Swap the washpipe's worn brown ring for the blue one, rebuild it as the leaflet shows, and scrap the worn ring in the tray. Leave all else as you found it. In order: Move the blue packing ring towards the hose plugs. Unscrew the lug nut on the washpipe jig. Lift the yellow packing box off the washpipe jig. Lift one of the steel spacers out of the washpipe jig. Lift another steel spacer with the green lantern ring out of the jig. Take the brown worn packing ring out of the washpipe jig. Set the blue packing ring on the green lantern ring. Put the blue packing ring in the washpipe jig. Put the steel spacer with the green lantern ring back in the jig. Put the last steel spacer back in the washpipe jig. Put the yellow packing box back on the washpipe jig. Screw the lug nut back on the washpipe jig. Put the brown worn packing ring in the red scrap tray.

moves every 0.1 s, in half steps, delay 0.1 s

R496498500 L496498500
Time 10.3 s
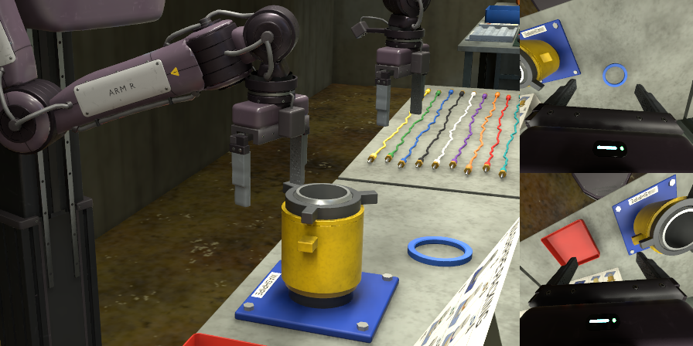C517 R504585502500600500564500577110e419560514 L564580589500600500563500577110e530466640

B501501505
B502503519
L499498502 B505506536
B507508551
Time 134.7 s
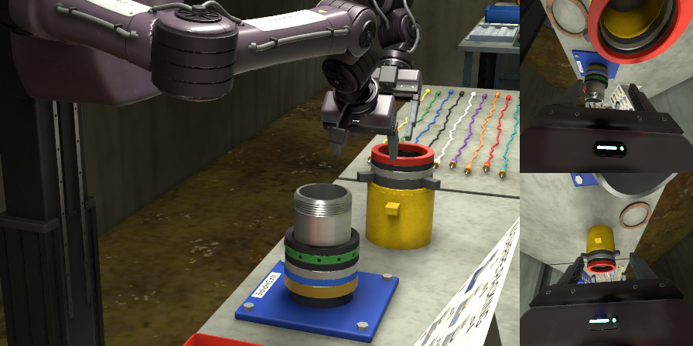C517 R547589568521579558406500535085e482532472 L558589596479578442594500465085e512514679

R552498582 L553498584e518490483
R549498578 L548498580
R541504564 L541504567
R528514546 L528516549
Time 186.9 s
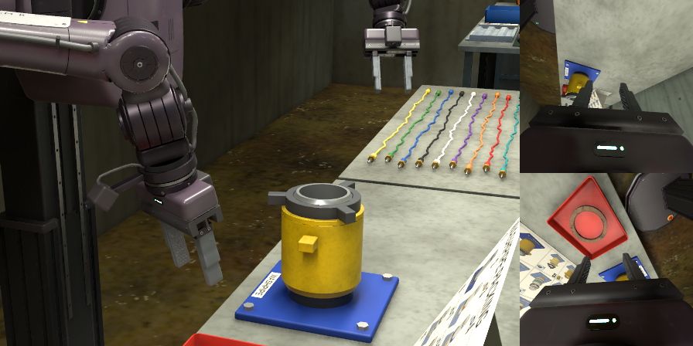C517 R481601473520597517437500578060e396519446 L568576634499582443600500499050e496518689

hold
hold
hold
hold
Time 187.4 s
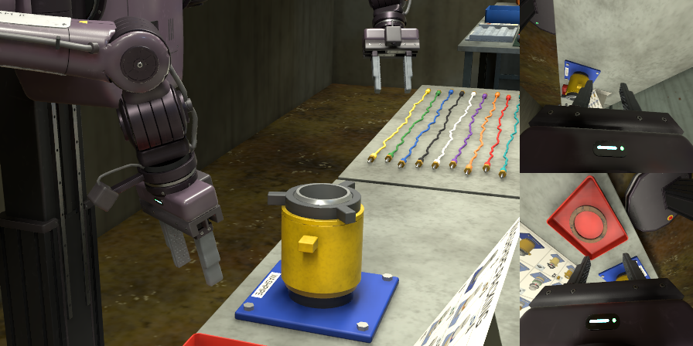C517 R481601473520597517437499578060e396519446 L568576634499582443600500499050e496518689

done
